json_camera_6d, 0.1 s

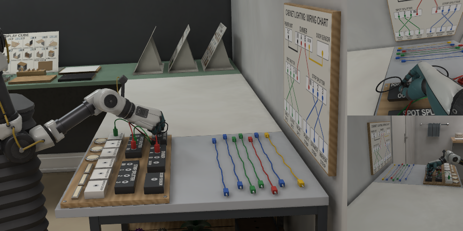R -52 42 1729, 30 54 79, 94 -1 -35, 2, tips 16 35 124, 16 58 126, 7 45 65, -10 42 58, -21 41 52. Base. Camera 1363, -6 -97 -25
{"arm": {"position": [-0.052, 0.042, 1.729], "rotation": [0.178, -0.844, 0.505, 0.938, -0.009, -0.346], "gripper": 0.002, "thumb": [0.016, 0.035, 0.124], "index": [0.016, 0.058, 0.126], "middle": [0.007, 0.045, 0.065], "ring": [-0.010, 0.042, 0.058], "little": [-0.021, 0.041, 0.052]}, "base": [0.000, 0.000, 0.000]}

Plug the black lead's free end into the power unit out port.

{"arm": {"position": [-0.052, 0.045, 1.730], "rotation": [0.181, -0.843, 0.507, 0.939, -0.006, -0.345], "gripper": 0.000, "thumb": [0.016, 0.046, 0.121], "index": [0.018, 0.046, 0.122], "middle": [0.007, 0.045, 0.064], "ring": [-0.010, 0.043, 0.057], "little": [-0.021, 0.042, 0.051]}, "base": [0.000, 0.000, 0.000]}
